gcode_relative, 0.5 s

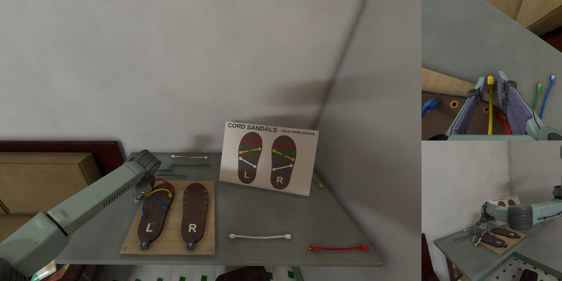R 658 350 45, 13 43 -89, 87 38 31, 23. Base. Camera 245 6 608, 84 6 -54, 7 -100 0

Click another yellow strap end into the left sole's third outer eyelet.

G91 G1 X2.7 Y5.0 Z-14.5
